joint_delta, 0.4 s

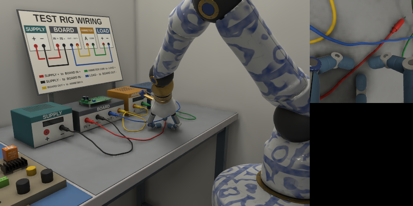R joints -69 37 -67 122 11 23 112, 517 -10 9, 37 -43 -82, -38 -88 28, 26, tips 0 -21 132, 19 11 133, -18 10 133. Torso joints 432. Base. Camera -138 631 323, 72 -65 -25, -67 -74 0

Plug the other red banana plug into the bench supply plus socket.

R509498508501502498496490t500504500i495497500m504498500 B500500500
